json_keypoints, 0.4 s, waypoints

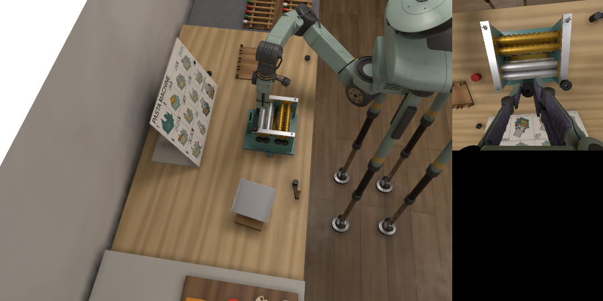R 604 132 185, 1 0 -100, 9 100 0, 23. Base. Camera 561 1107 1387, 10 -52 -85, -99 -16 -2
{"arm": {"points": [602.6, 131.8, 305.1, 601.8, 110.5, 185.1, 605.6, 153.6, 185.2]}, "base": [0.0, 0.0, 0.000]}

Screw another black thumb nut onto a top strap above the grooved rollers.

{"arm": {"points": [542.0, 94.4, 331.2, 547.1, 84.2, 211.2, 538.2, 103.7, 211.1]}, "base": [0.1, 0.2, 0.000]}
